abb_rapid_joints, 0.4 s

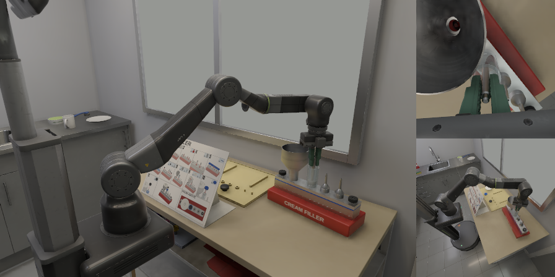R joints 22 63 31 0 85 -74, 702 -331 212, 0 0 -100, 79 -61 0, 11. Torso joints 545. Base. Camera -298 -807 665, 65 70 -32, 73 -69 -2
MoveAbsJ [22.1,63.0,31.4,0.1,85.3,-74.3], vmax, fine, tool0;
g_MoveTo 11.2;
Set_torso [544.7];
Set_base [0.0,0.0,0.0];

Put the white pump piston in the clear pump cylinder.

MoveAbsJ [22.2,63.1,31.4,0.1,85.2,-74.3], vmax, fine, tool0;
g_MoveTo 24.2;
